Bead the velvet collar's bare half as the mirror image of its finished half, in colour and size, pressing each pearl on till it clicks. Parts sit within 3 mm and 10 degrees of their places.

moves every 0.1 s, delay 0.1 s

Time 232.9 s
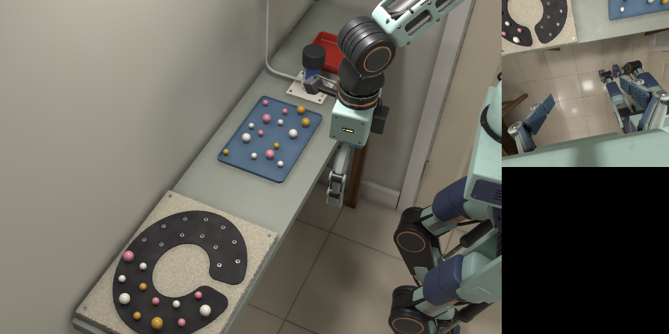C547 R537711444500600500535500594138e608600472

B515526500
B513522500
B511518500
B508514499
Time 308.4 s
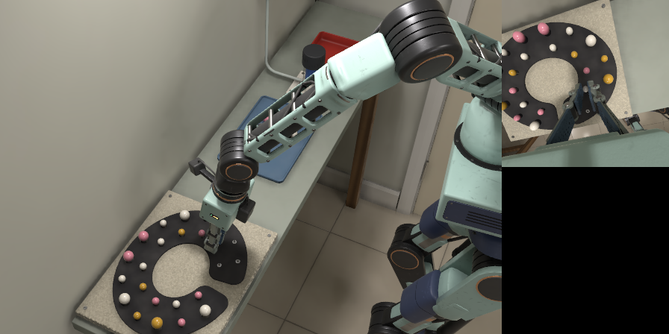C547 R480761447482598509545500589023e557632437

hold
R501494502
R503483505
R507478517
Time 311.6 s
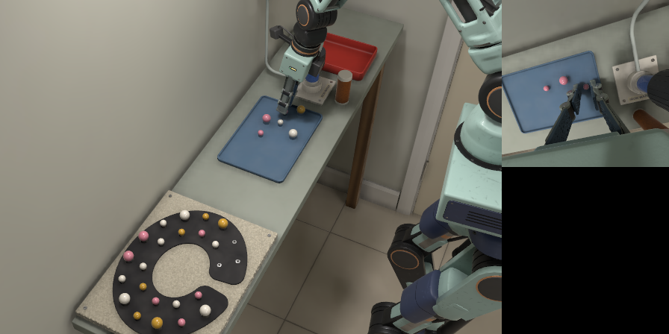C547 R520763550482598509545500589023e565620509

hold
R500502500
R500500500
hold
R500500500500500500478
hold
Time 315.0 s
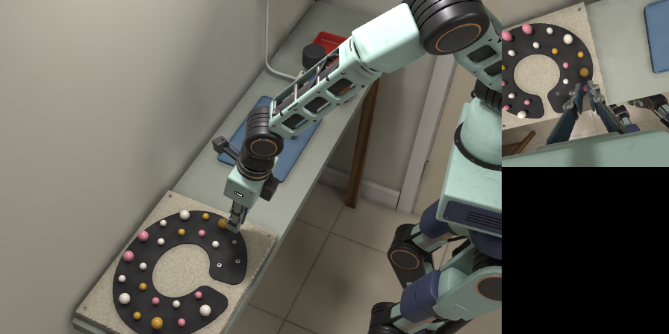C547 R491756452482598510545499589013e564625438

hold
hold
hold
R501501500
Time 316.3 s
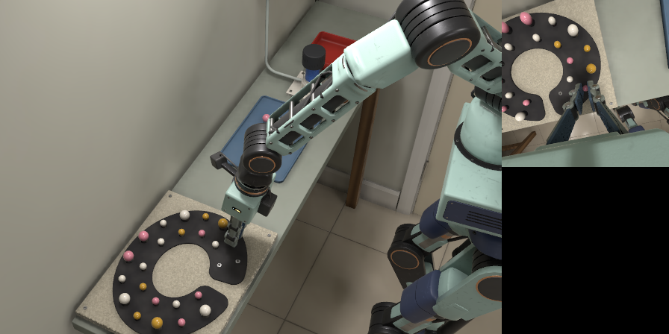C547 R490760450482598509545500589013e562627438

R500516500
R500515500
hold
hold
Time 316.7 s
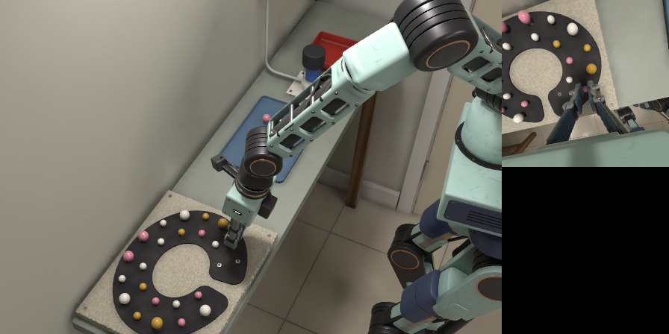C547 R490762450481598509545500589012e561628437

R500505500
R500499500
R500498500
hold
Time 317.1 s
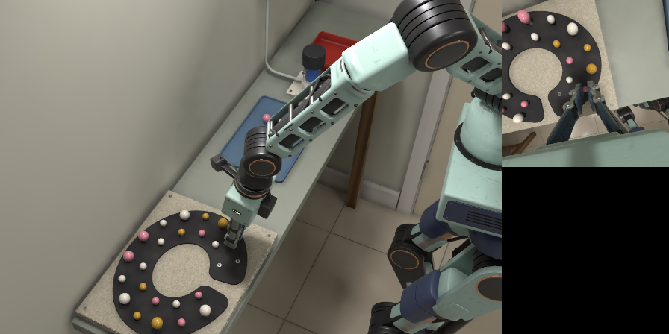C547 R490762450482598509545500589012e561628438

hold
R500498500500500500517
hold
hold
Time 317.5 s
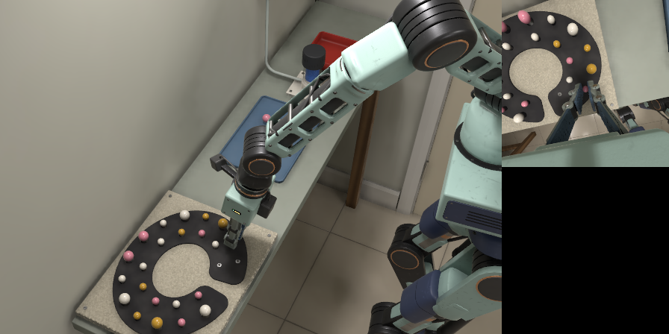C547 R490761450481598509545500589024e561627438

hold
hold
hold
R501494502
R503483506
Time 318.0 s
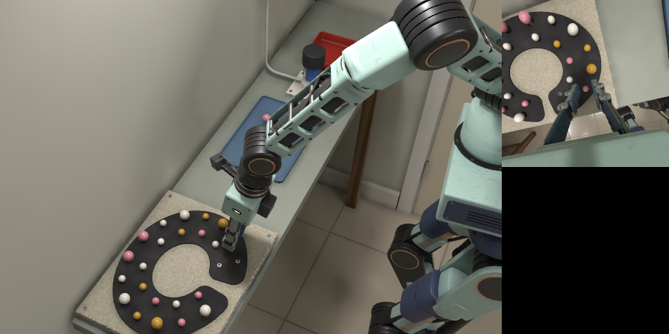C547 R490761450482598509545500589030e562627438

R507478517
R514482533
R519490545
R520496549
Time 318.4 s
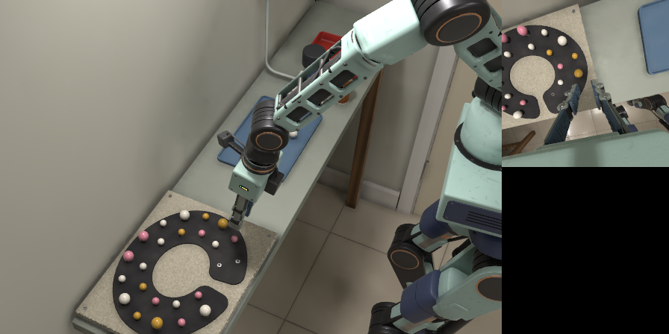C547 R496753463481598509545500589030e566618447

R520499548
R521500549
R521500548
R521500548
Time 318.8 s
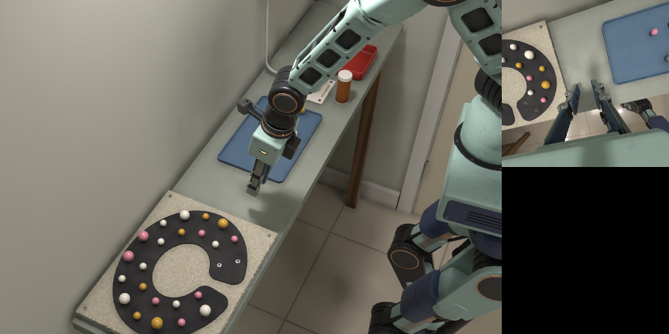C547 R505753484481598509545500589030e567613461

R521501548e502494530
R521500549
R520500548
R520500549
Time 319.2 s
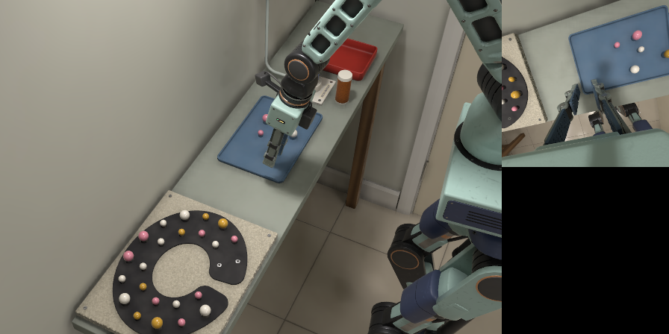C547 R514753505481598509545501589030e568610476

R521502549
R521503549
R518506542
R513511532
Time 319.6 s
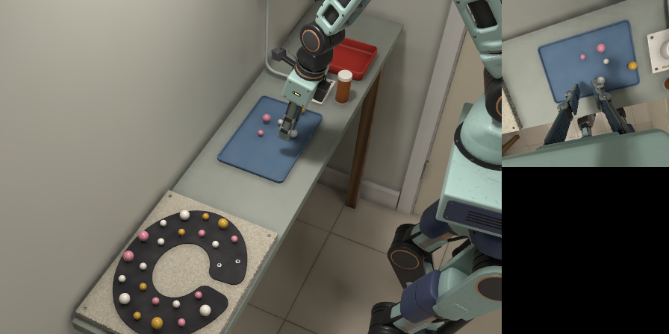C547 R522754525481598509545501589030e571610492

R507512519
R504507508
hold
hold
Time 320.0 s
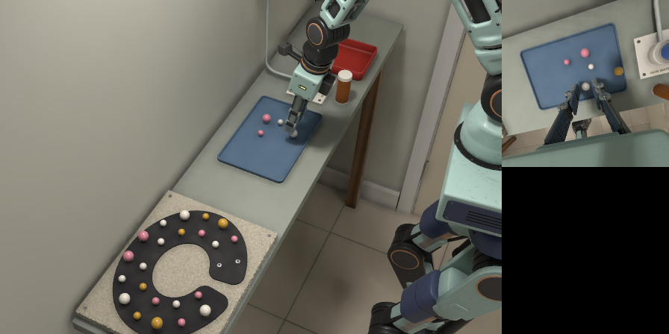C547 R524757530481598509545500589030e570612497

hold
R499508500
R500516500
R500517500
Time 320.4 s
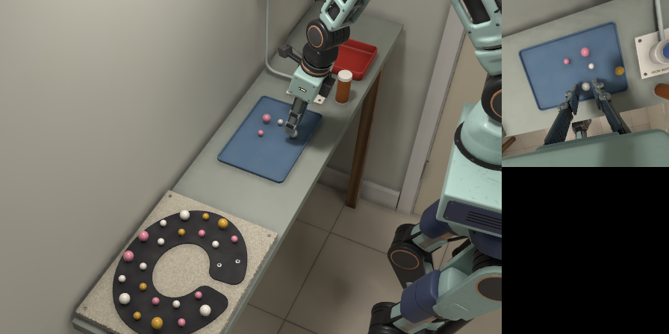C547 R524762530481598509545500589030e568614499

R500512500
R500506499
hold
hold
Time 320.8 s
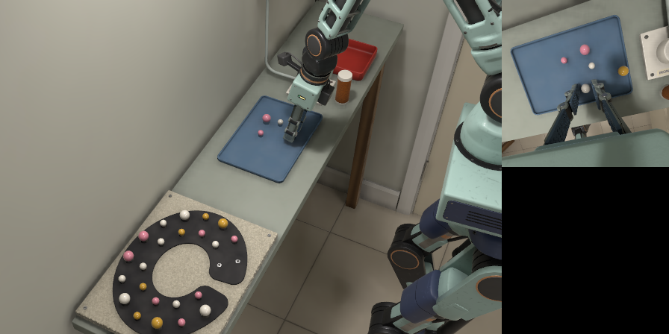C547 R524764530481598509545500589030e566616502

hold
R500500500500500500471
hold
hold
hold
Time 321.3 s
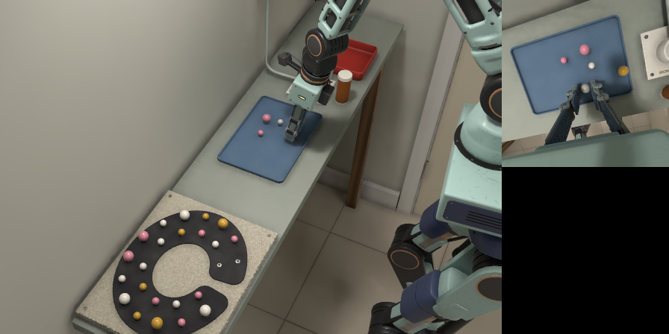C547 R524764530481598509545500589020e566616502

hold
hold
R500493500
R500480500
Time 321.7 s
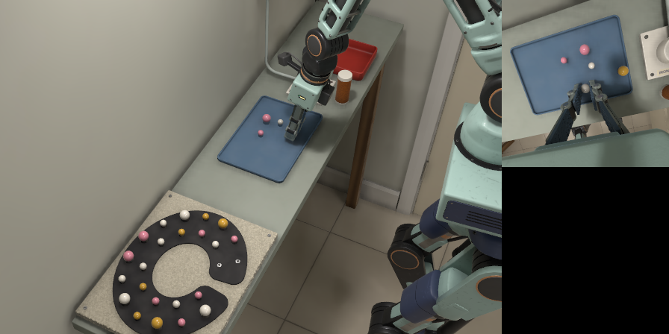C547 R524764530481598509545500589019e567615501

R497472490
R490474472
R485481458
R483491452
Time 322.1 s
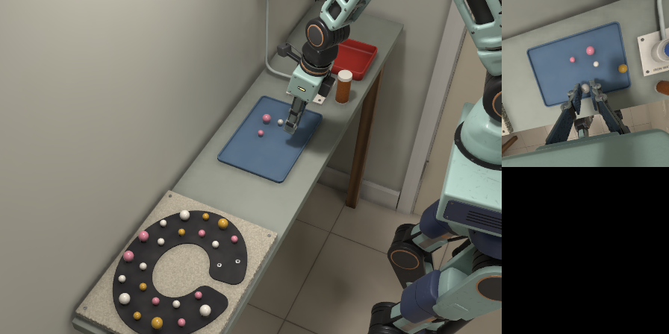C547 R522753522481598509545500589019e571609487

R482497450
R481500448
R482500448
R482500448
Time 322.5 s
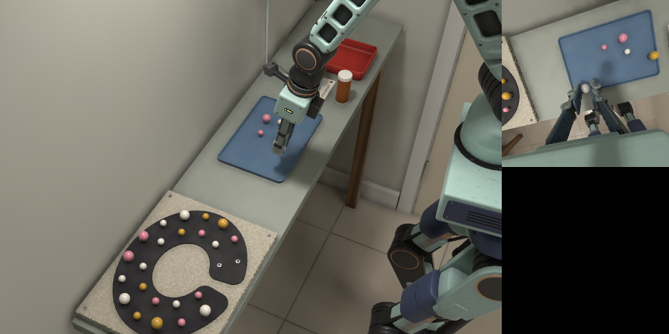C547 R514752500482598510545500589019e569610470

R482500449
R482500449
R482500449
R482500449
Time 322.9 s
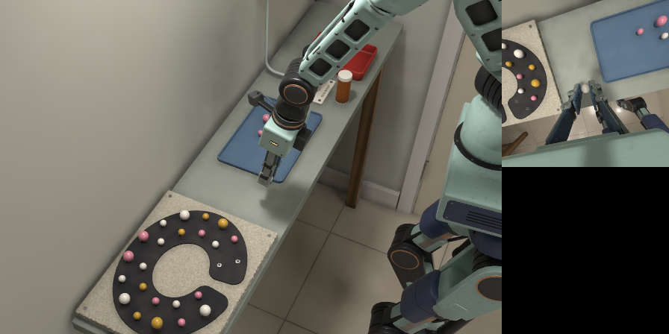C547 R505752475482598510545499589019e569613455

R482500449e501512465
R482500448
R482502448
R482504450
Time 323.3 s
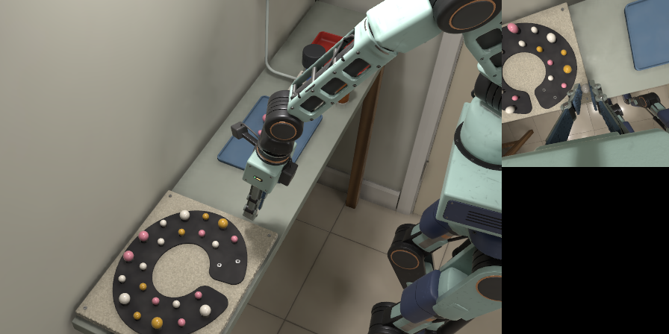C547 R498752456482598510545499589019e570619440

R485509456499499501500
R489515468
R494515482
R497508493
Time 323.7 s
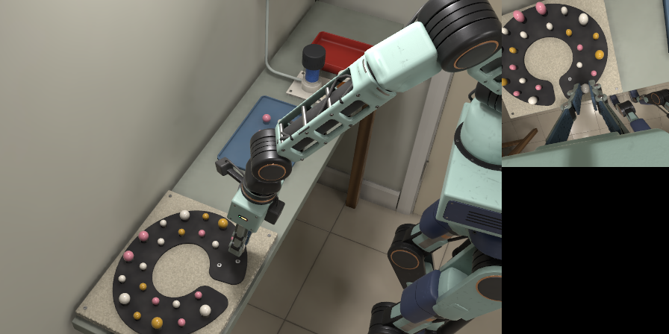C547 R492757439481598510545500590019e567626431

R500501499500500500500
hold
R500500500
R500501500
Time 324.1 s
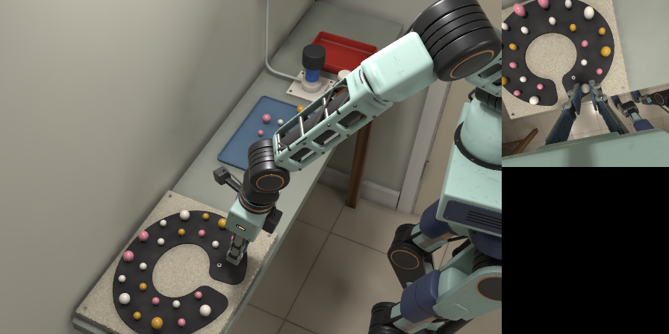C547 R492758438481598510545500589019e567627431

R500503500
R500505500
R500506500
R500505500
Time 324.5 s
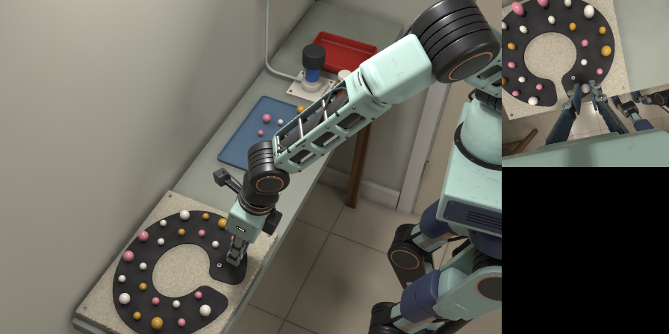C547 R492759438482598510545500589019e566628431

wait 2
R500501500
R500502500
R500509500
R500516500
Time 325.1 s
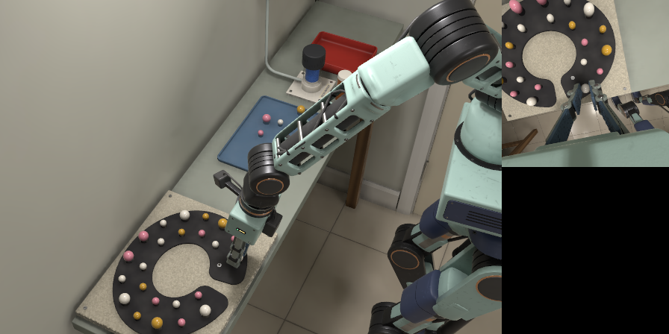C547 R492760438481598510545500589019e566628431

R500518500
hold
hold
hold
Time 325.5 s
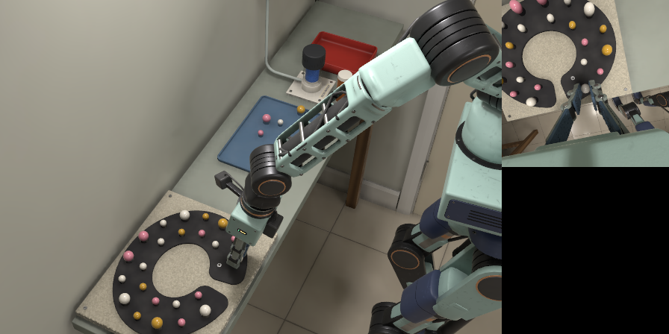C547 R492760438480598509545500590019e565628430

R500507500
R500499500
R500498500
hold
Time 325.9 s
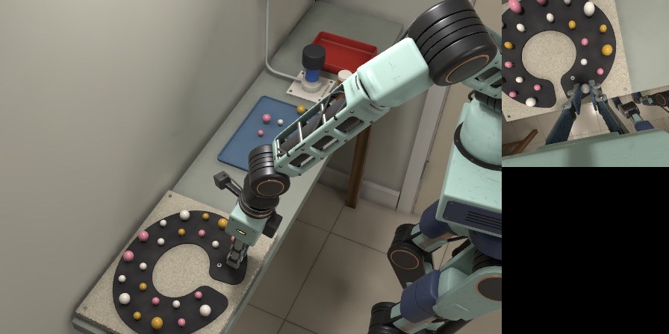C547 R492761438481598509545500590019e566628431

hold
R500497500500500500510
R500497500500500500506
hold
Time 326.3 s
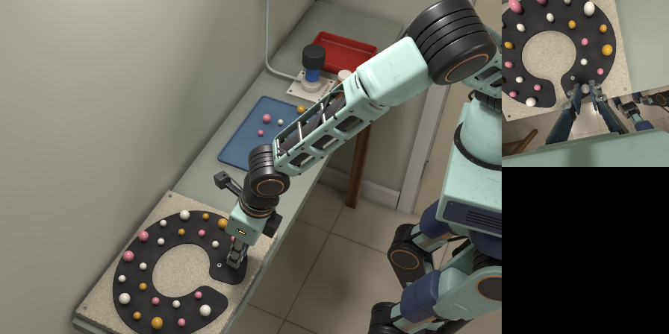C547 R492760438481598509545500590025e566628431

R501500500
R501496504
R502486512
R504481525
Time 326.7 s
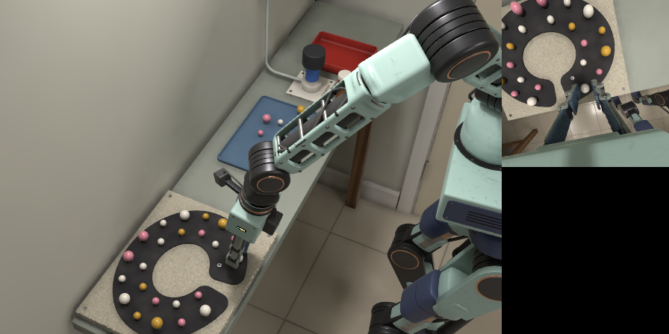C547 R492757440481598509544500590029e567625433

R506486542
R507493552
R507498555
R508500555e493492529
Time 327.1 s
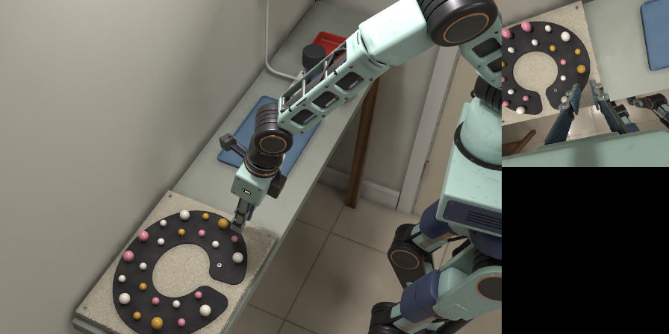C547 R495753460481598509544500590025e566619445

R508500556
R508500556
R508500555
R508500555
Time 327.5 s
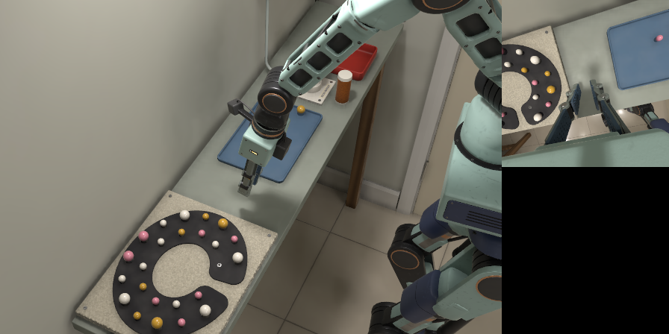C547 R499753485481598509544500590025e563616460

R507500555
R508500556
R508500556
R508501556
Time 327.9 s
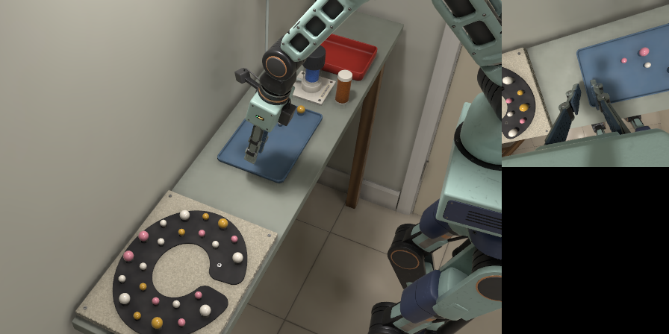C547 R502753509481598509544500590025e562615476

R508503555500501499500
R506506548
R505511536
R503511522
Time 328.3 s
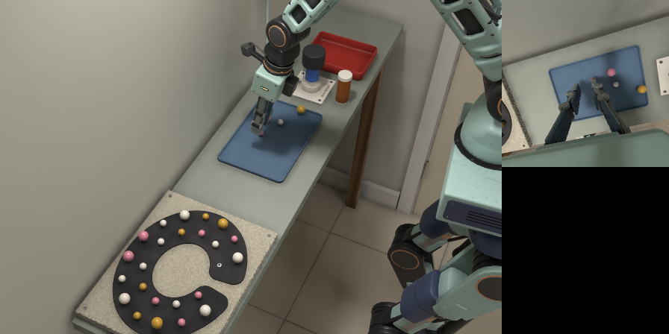C547 R505756529482598509545500589025e560617490

hold
R500501502
hold
hold
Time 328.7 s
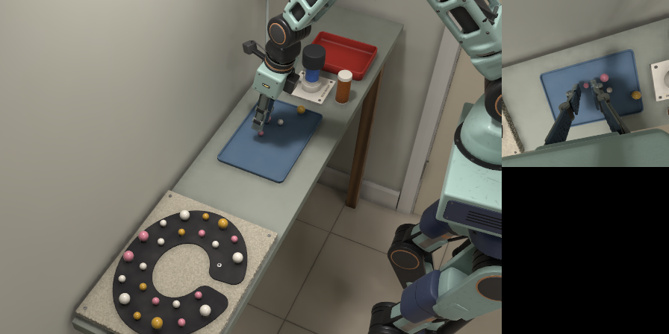C547 R505757531482598509545500589025e560618493

R500509500
R500517500
R500519500
R499514500
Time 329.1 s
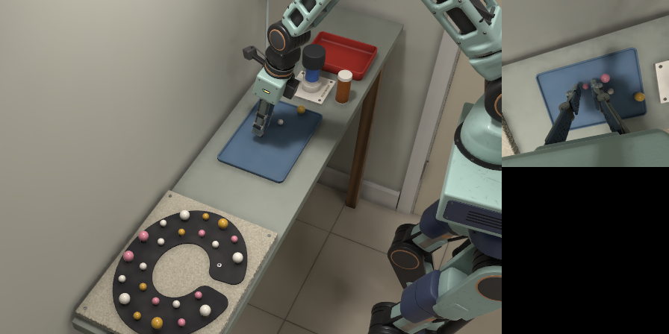C547 R505763531482598509545500589025e557621495

R500508500
hold
hold
hold
R500500500500500500475
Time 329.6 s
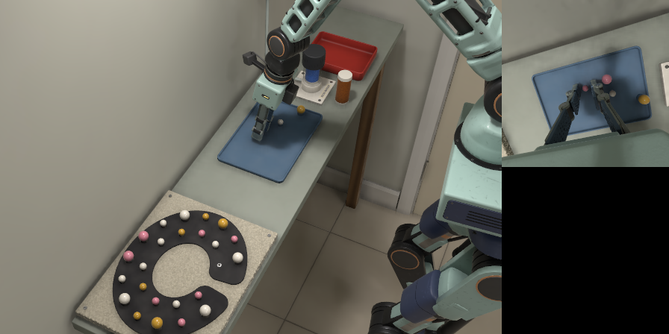C547 R505765531482598509545500589025e556623496

hold
hold
hold
hold
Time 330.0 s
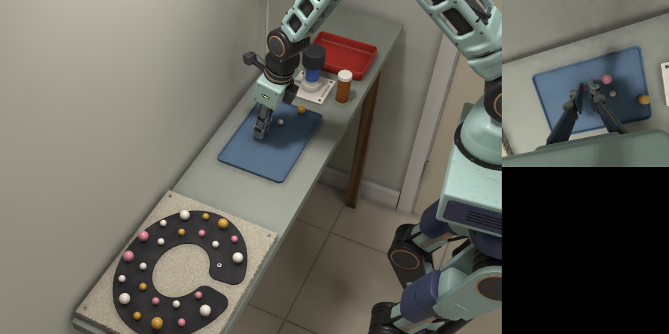C547 R505765531482598509545500589013e556623496

hold
R500498499
R500486499
R499474497
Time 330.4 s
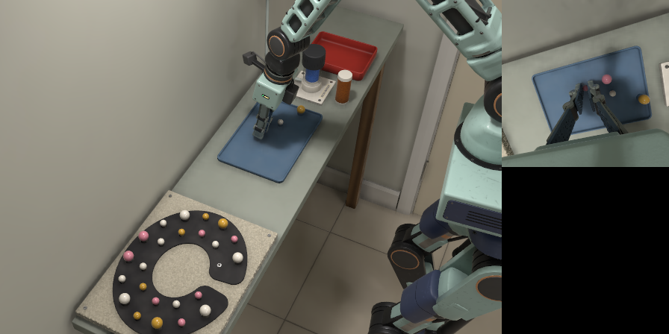C547 R505764531482598509545500589013e557621495

R495471481e511485472
R491477463
R489487452
R489495449
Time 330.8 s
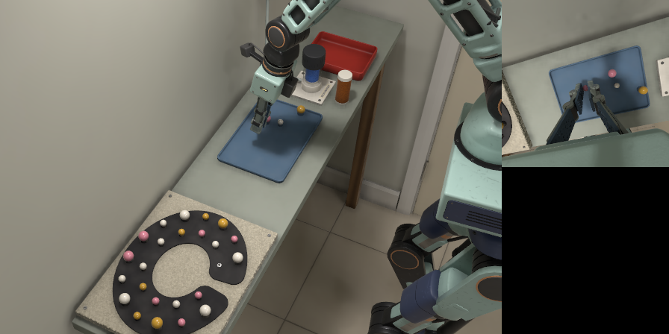C547 R503753521481598509545500589013e561616481

R488499447
R487500447
R487501446
R487501446
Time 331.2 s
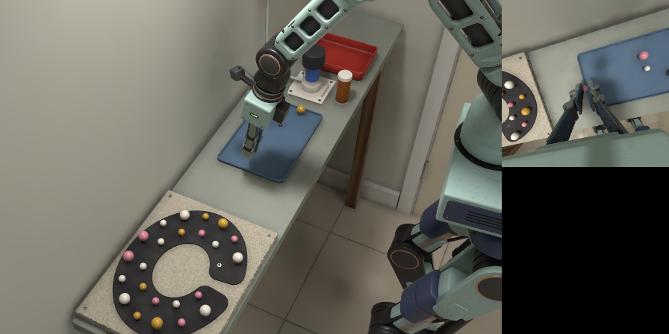C547 R497752498482598510545500589013e561617466

R487500446500499501500
R488500446
R488500448
R488500447
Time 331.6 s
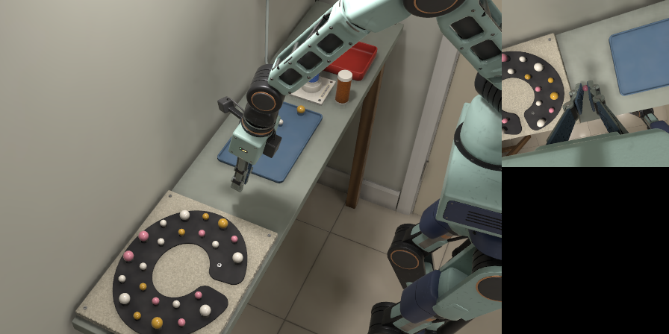C547 R492752474481598510545500589013e562619451

R488500446e504512466
R488500446e504514467
R487503446e502516469
R488506450
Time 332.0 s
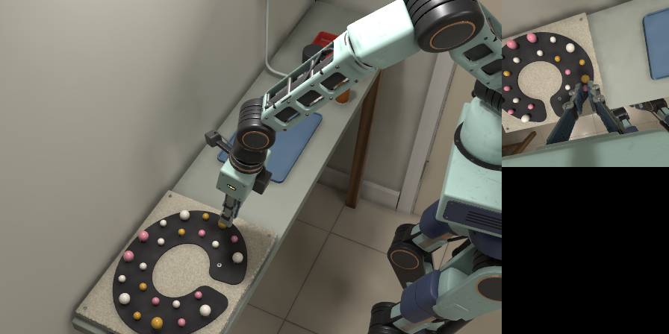C547 R486753449482598510545499589013e564625437

R491512460
R495517475
R497512488
R498504496499500500500
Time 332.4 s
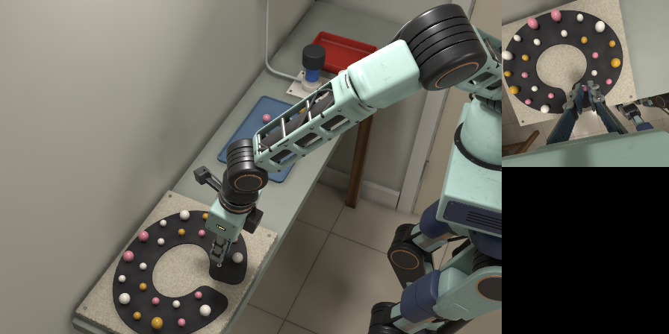C547 R483758436482598510545499589013e563632430

hold
hold
R500501500
R500503500
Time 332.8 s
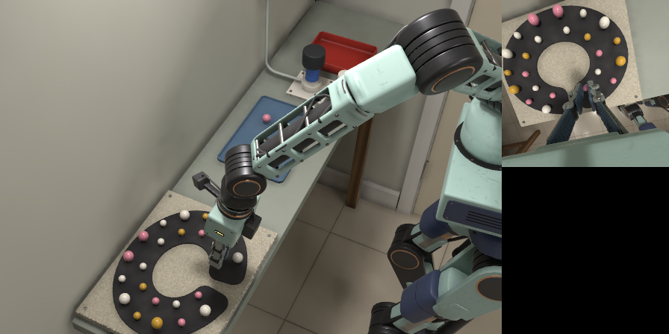C547 R483758436482598509545500589013e562632430

R500506500
R500506500
R500504501
hold
